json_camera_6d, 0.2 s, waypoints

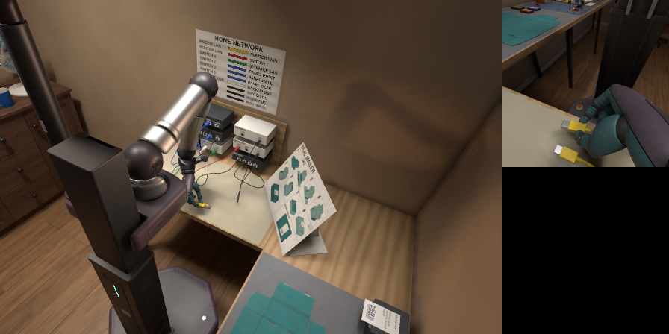R -229 162 1251, 41 81 42, -37 57 -73, 3, tips 15 33 124, 16 58 125, 7 44 63, -10 41 57, -22 41 52. Base. Camera 997, 9 -76 -64
{"arm": {"position": [-0.229, 0.162, 1.251], "rotation": [0.832, -0.146, -0.535, -0.369, 0.575, -0.730], "gripper": 0.003, "thumb": [0.015, 0.033, 0.124], "index": [0.016, 0.058, 0.125], "middle": [0.007, 0.044, 0.063], "ring": [-0.010, 0.041, 0.057], "little": [-0.022, 0.041, 0.052]}, "base": [0.000, 0.000, 0.000]}

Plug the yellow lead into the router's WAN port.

{"arm": {"position": [-0.207, 0.100, 1.228], "rotation": [0.892, -0.324, -0.315, -0.037, 0.643, -0.765], "gripper": 0.000, "thumb": [0.019, 0.058, 0.114], "index": [0.021, 0.034, 0.114], "middle": [0.007, 0.044, 0.063], "ring": [-0.010, 0.043, 0.056], "little": [-0.021, 0.042, 0.052]}, "base": [0.000, 0.001, 0.000]}
